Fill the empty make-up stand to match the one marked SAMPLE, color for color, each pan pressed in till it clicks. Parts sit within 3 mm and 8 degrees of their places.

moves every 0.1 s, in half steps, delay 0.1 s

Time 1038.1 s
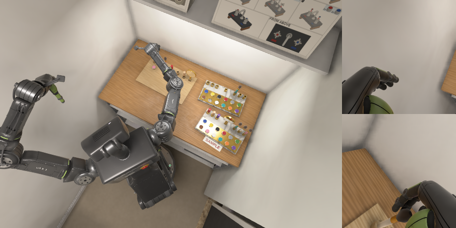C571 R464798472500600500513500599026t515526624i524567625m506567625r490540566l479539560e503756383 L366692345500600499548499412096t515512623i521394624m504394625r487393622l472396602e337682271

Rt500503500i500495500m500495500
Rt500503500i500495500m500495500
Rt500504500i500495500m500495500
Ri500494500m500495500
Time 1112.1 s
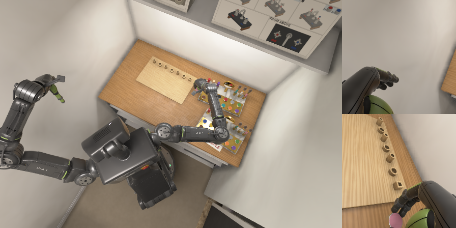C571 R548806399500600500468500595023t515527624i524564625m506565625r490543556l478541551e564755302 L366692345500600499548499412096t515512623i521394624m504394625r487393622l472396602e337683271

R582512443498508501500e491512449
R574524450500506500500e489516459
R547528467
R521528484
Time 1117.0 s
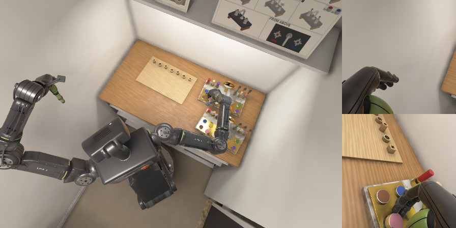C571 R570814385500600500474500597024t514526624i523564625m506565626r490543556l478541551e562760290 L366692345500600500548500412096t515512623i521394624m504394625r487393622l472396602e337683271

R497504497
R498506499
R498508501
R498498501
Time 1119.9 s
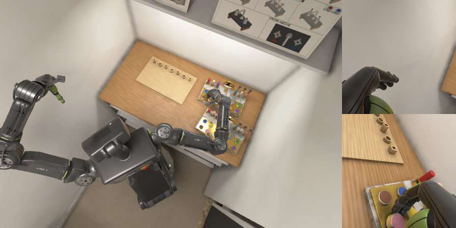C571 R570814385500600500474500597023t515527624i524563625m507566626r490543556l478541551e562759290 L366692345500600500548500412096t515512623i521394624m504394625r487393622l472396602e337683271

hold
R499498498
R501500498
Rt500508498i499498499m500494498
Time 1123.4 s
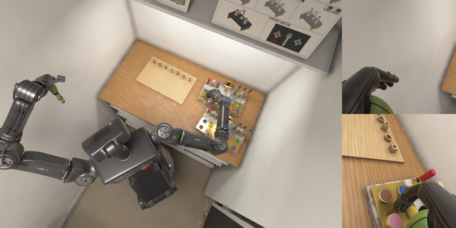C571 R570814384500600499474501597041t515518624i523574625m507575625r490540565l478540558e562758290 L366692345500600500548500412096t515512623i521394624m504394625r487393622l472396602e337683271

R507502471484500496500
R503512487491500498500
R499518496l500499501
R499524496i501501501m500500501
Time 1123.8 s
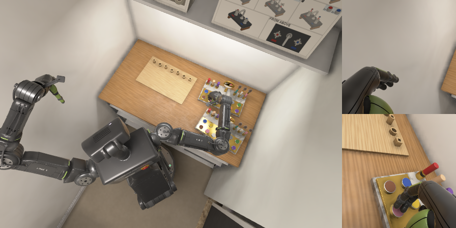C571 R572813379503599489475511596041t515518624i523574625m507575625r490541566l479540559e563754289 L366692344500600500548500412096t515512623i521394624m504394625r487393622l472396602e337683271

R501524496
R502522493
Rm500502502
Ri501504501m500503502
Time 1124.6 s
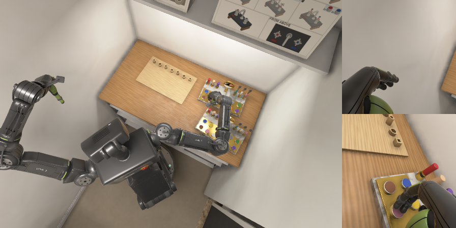C571 R572814379503600491475510596040t515519624i523573625m506574625r490540566l479539560e562755289 L366692344500600500548500412096t515512623i521394624m504394625r487393622l472396602e337683271

R484434477t501510498i500493499m500494499r500500497l501500497
R475416467t499495501i501501501m500502501r500500502l500500502
R467410461r500500502l500500502
R466412459i500504501
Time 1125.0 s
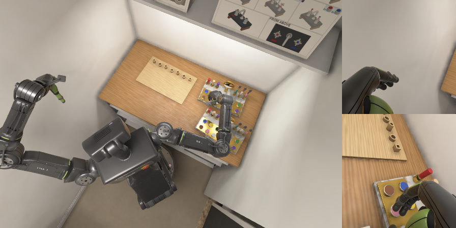C571 R569802374503599489475512596024t516530623i523568625m506568624r490540564l479539557e562751284 L367692345500600499548499412096t515512623i521394624m504394625r487393622l472396602e337683271

R466414459m500501500r500500501l500500501
R469420461
R472430464e491484473
R479448475e494498485 Le500500500
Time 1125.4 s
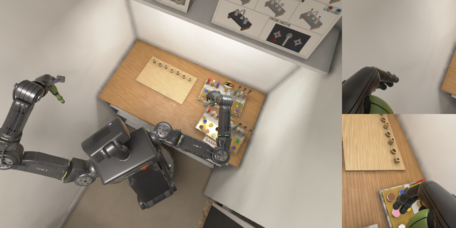C571 R562784366503599489475512596035t515522624i523572626m506572625r490540566l479539559e559744276 L366692344500600500548499412096t515512623i521394624m504394625r487393622l472396602e337683271

R485466483e497508495
R492482494e499506496
hold
hold
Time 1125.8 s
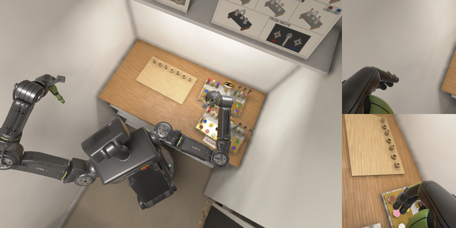C571 R559776362503599489475512596035t515522624i523572626m506572625r490540566l479539560e558745273 L366692344500600500548500412096t515512623i521394624m504394625r487393622l472396602e337683271

hold
hold
hold
hold
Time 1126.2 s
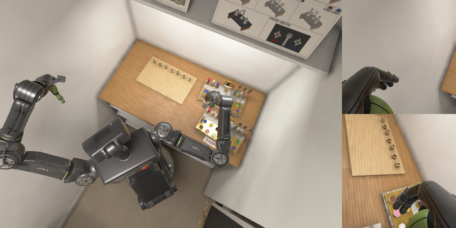C571 R559776362503599488475512596035t515522624i523572626m506572625r490540566l479539560e558745273 L366692344500600500548500412096t515512623i521394624m504394625r487393622l472396602e338683271

hold
hold
hold
hold
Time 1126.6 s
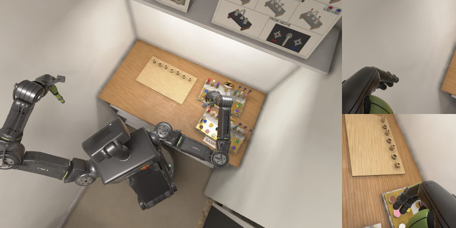C571 R559776362503599488475512596035t515522624i523572626m506572625r490540566l479539560e558745273 L366692344500600500548500412096t515512623i521394624m504394625r487393622l472396602e338683271

hold
hold
hold
hold
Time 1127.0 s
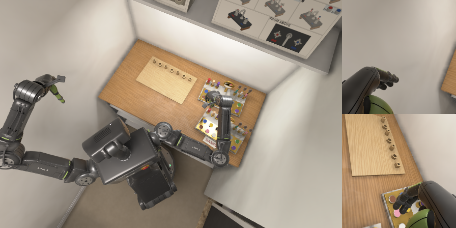C571 R559776362503599488475512596035t515522624i523572626m506572625r490540566l479539560e558745273 L366692344500600500548500412096t515512623i521394624m504394625r487393622l472396602e338683272

done
